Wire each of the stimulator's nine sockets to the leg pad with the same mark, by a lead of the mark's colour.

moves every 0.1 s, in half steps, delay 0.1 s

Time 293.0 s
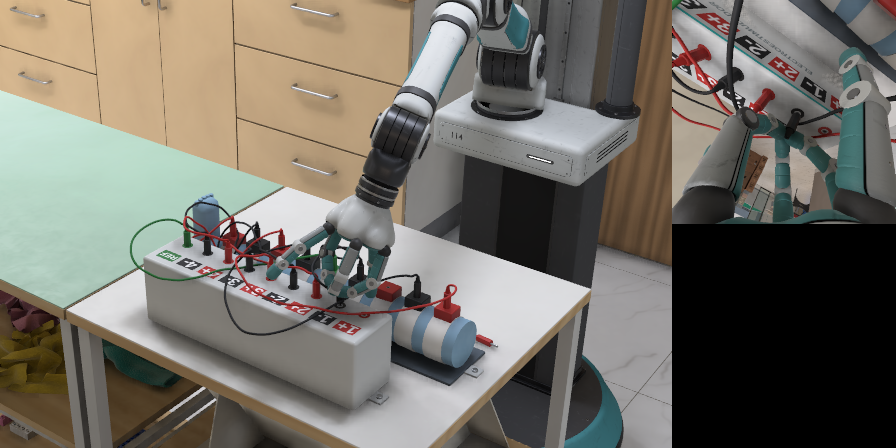C528 R500718603463590478550499413000t500492634i592470644m505505635r494505635l409470644e560634708

R501538504i499501500l502501501
R501536504i498501501
R502528506
hold
hold
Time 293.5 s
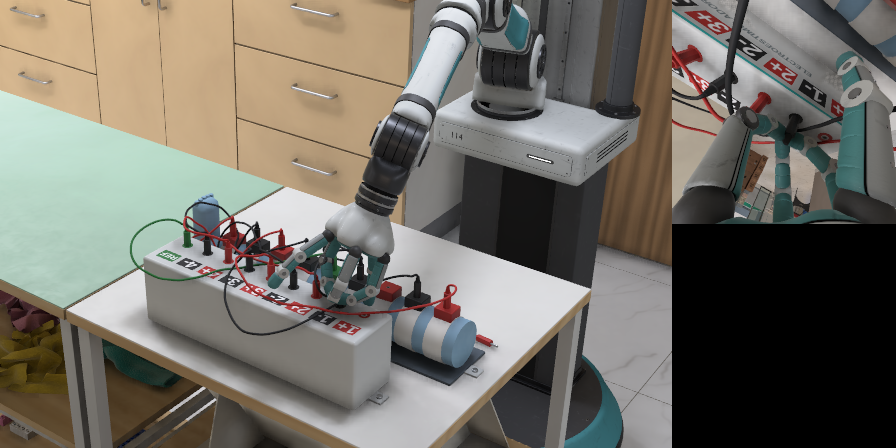C528 R500720602463590477550499413000t500493633i589471645m505505635r494505634l410471645e560635707

hold
R501512509t500512492i502499499m492490492r509491493l499499499
R501500509t500515488i504499498m491488488r511488489l497499498
R502490506t500509491i508497495m494493491r507493492l492497495
R502480506t500497496i513496492m501502495r500503496l484495491
R502476506t500489499i513496492m506509498r495509498l484495490
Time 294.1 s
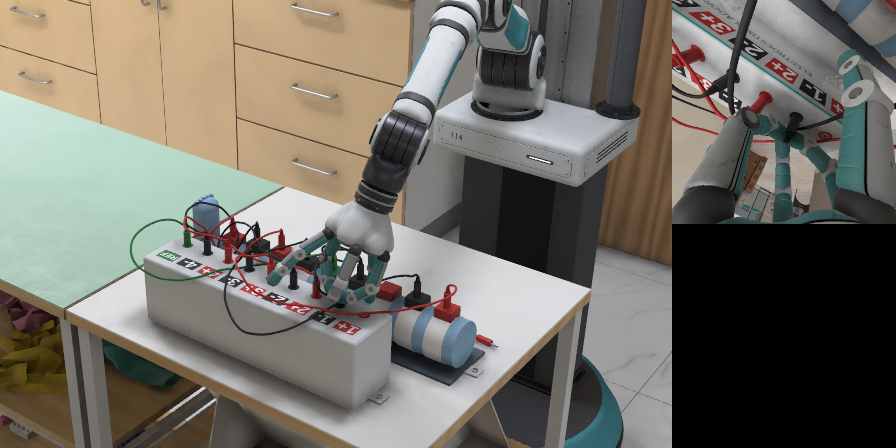C528 R500718602463590478550499413000t500493633i594469642m505506635r494505634l406469642e560634708

R500476507t500488500i516495488m506510498r495510499l487496491
R499478506t500489501i512496491m506509499r495510500l494498494
R499484503t500496501m503504500
R499486503m501501500r499502500l496499497
R499482503t500501500r500499500l497499498
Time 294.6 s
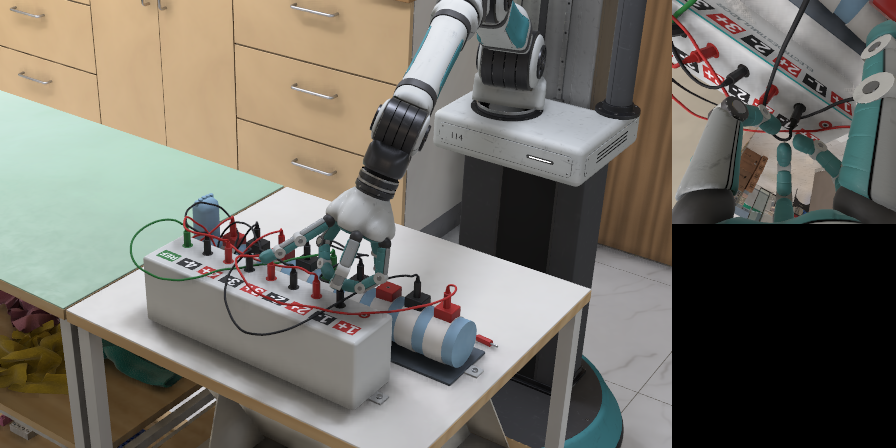C528 R500714603463590478550499413023t500480633i613463629m511516632r488517632l393465635e561632709

R499468503l496499497
R499458503t500502499l496499496
R499452503t500501499
R501452504499502498500t500504497i499500501m498497498r502497498l499499499
R498442516497510495500t500501500i499500500m500499500r501499500l499499499
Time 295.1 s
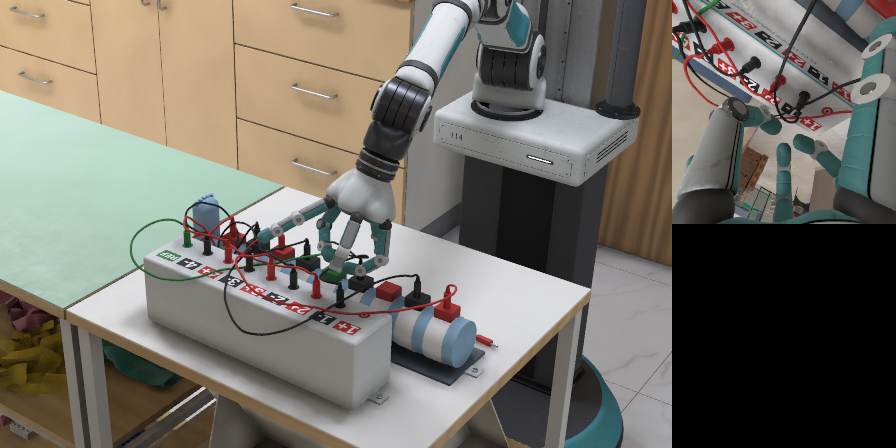C528 R500704603463590478550499413021t500482632i613463629m511515632r489515632l388464630e561630711

R492432532494520492500t500501499m499499499r501499499
R484446559489542483500t500505497i498501502m497496497r503496497l502501502
R478474582485564474500t500499501i502499498m500501501r500500501l500500499
R475494599484578470500t500503499i502499498m498498499r502497499l501501501
R473504607484584470500t500497503i504499496m501502502r499502502l497499497
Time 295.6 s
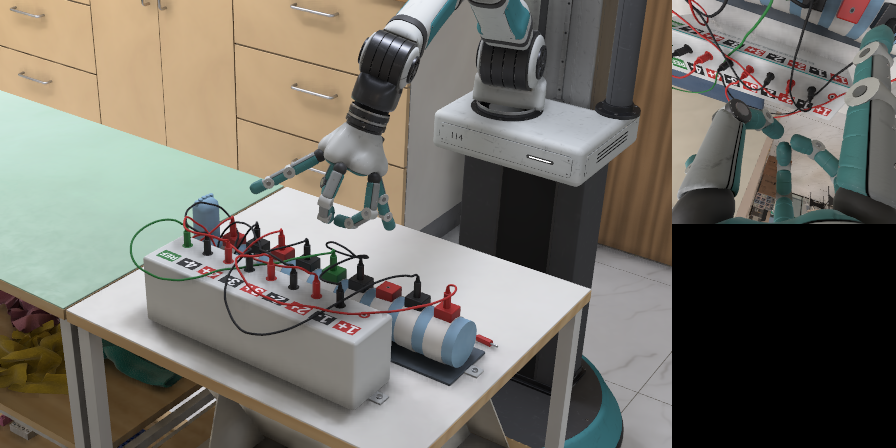C528 R497692617470594482512485402014t500485630i609464632m509513631r491513631l390464632e560620721

R473508610487588470500m501501502
R471508611491590472500l496499496
R470508609494590473500i503499497r499501501l497499497
R472508608495590475500
R472508608497592478500l497499497
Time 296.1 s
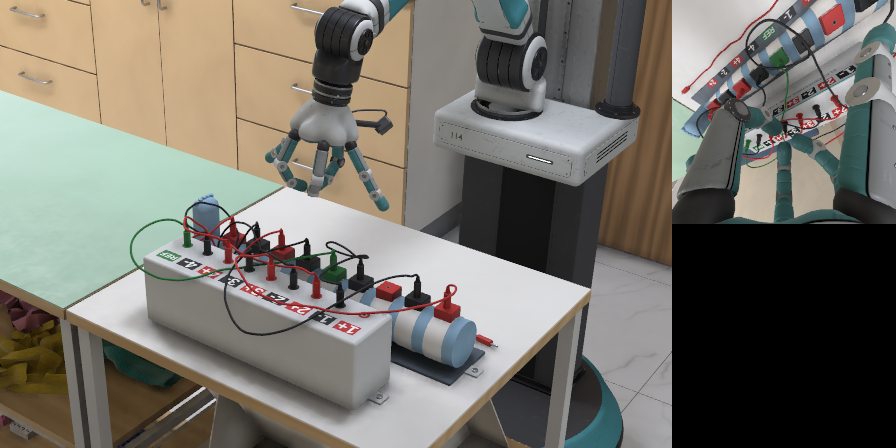C528 R490695647485598491431483430018t500483632i610464632m510514633r490514632l389464631e557612735

R472506608501592480500
R473506610504592481500
R473508610507592481500i504499496
R472508608509592484500
R472510608513592487500i503499497
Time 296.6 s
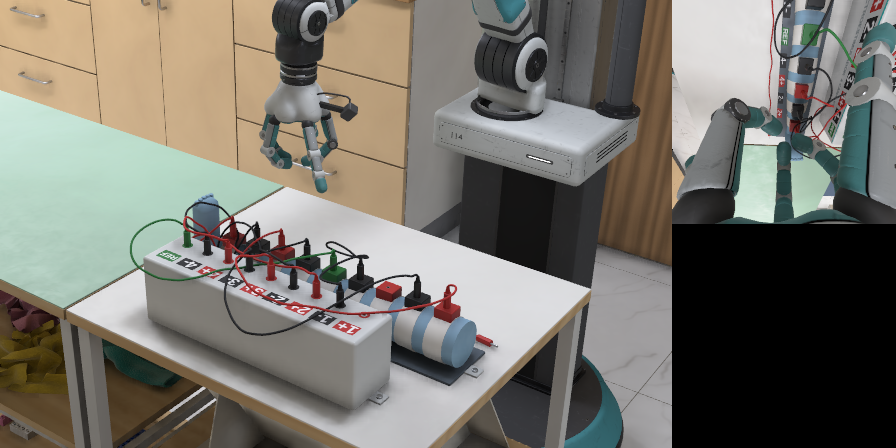C528 R483698677500600500400500510018t500483632i610464632m510514633r490514632l388464630e554609745

R475514606514590488500
R474522602516586492500
R477544588517576493500i503499497
R483572574516564494500
R485598561514550495500
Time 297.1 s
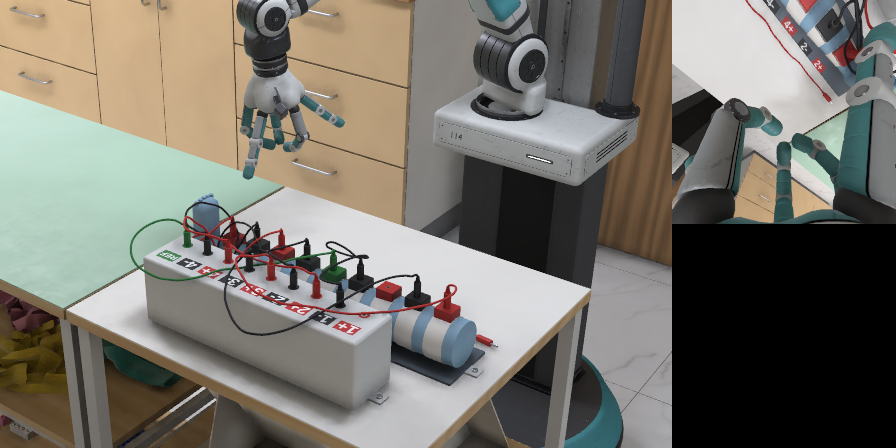C528 R476706704513599509438501578018t500483632i611464631m510514633r490514632l388464630e548610750

R487610552512542497500
R489612544512536499500i503499497
R491602537510530501500
R495576525506520501500
R500548514503510501500
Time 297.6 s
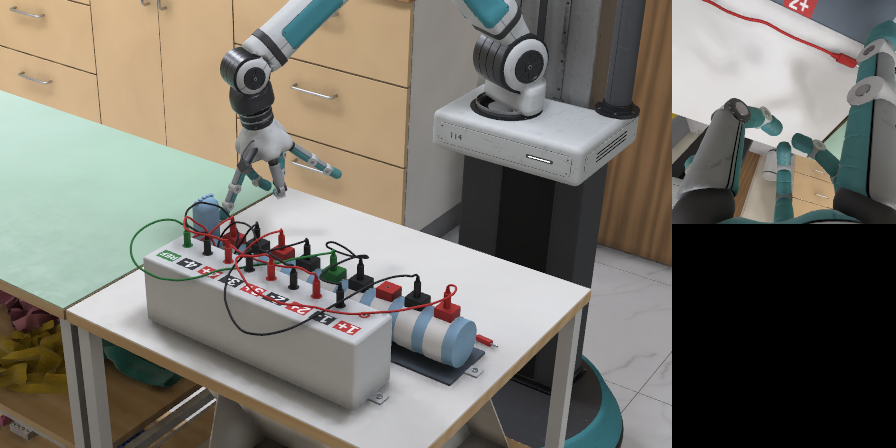C528 R473735716520597513469493595018t500483632i612464630m510514633r490514632l388464630e536619748

R502522506
hold
hold
hold
hold
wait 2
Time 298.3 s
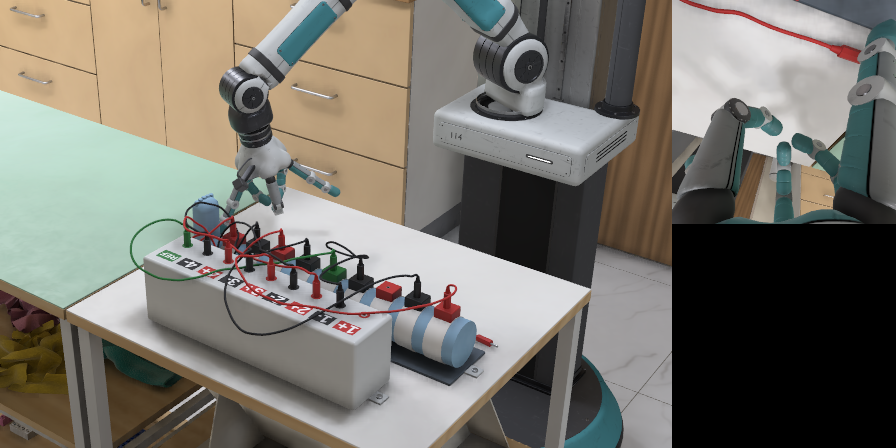C528 R473740717520597514472492596018t500483632i612464630m510514633r490514632l388464630e534620747

R502498499
hold
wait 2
R502516503
R504532502500502500500
R504532502
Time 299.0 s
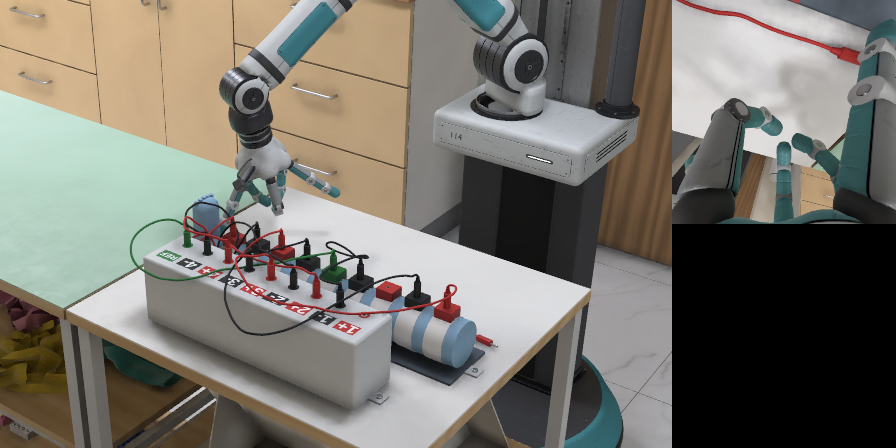C528 R473742717520597514472492596018t500483632i612464630m510514633r490514632l388464630e533621746

R501522502
R501512502
R502506503
R508502512
R512500518
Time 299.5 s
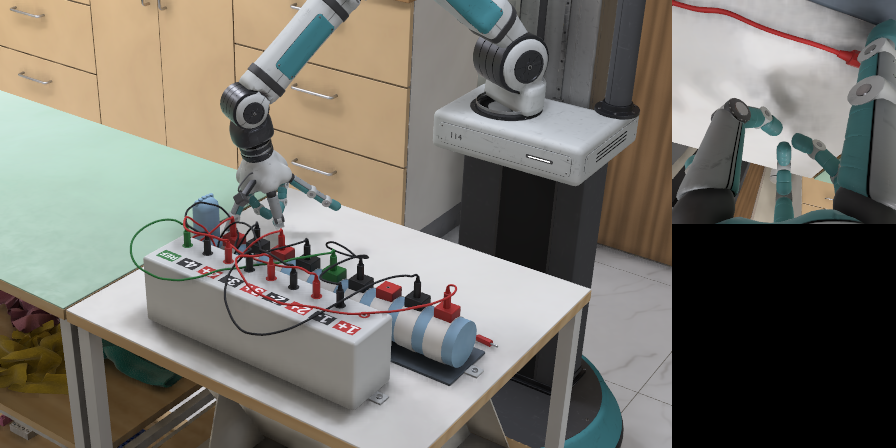C528 R474747717520597514473492596018t500483632i612464630m510514633r490514632l388464630e532622746

R516498520
R516498520
R515500519
R515500519
R516498520
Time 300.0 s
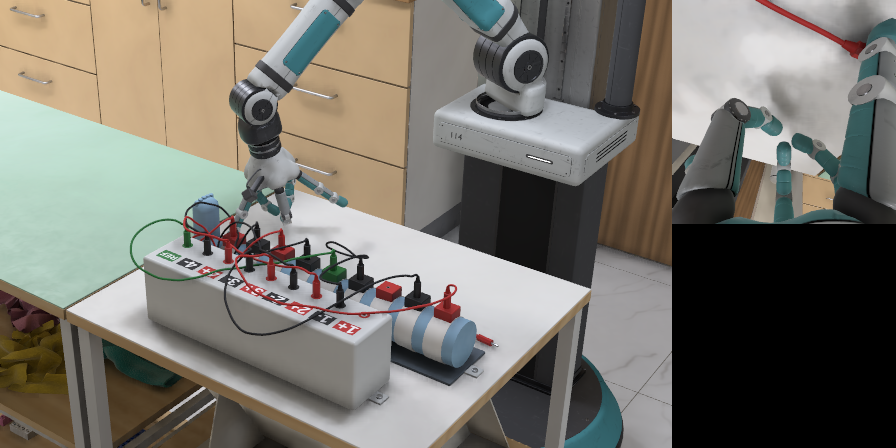C528 R478747722520597513473492596018t500483632i613464630m510514633r490514632l388464630e534619749

R513498520
R508498512i502499498
R503498505
Ri501499498
Ri499500500
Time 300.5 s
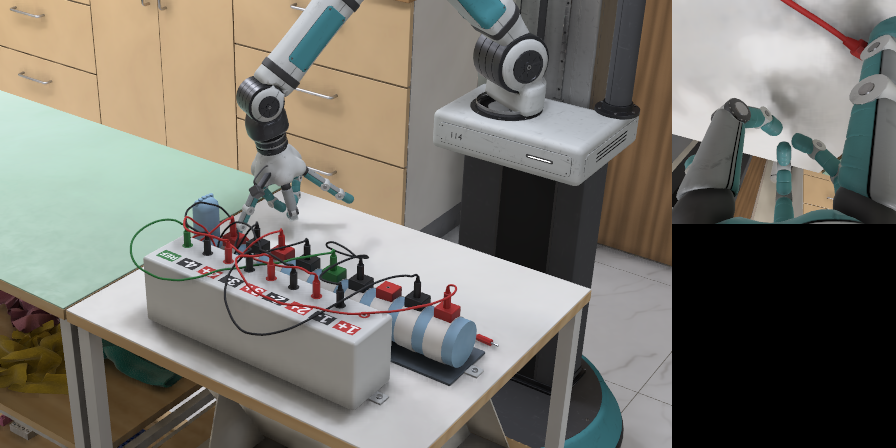C528 R480747725520597513473492596018t500483632i614463628m510514633r490514632l388464630e535618750

hold
R501490502
R501478502
R499474498498506501500i500500501
R494480492501514504500
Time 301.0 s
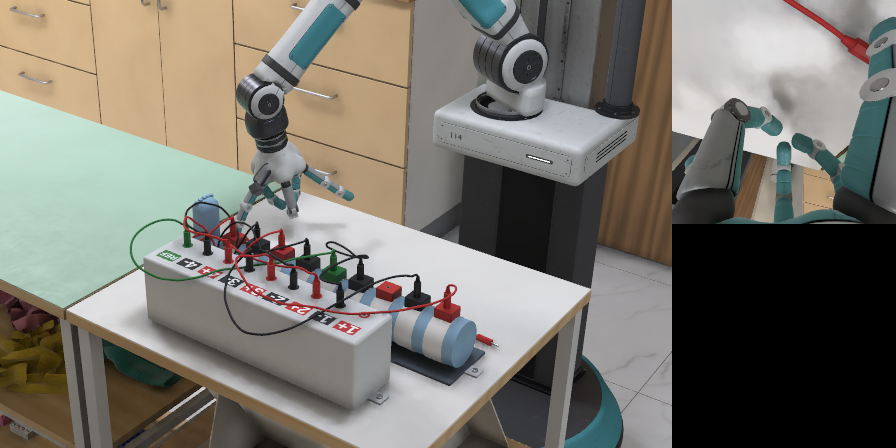C528 R480744725520597513473492596018t500483632i612463629m510514633r490514632l388464630e537616751

R485486481502532511500i500500501
R473488467501554516500
R465486459500572522500
R461486454498582523500i501500499
R463492452497582521500
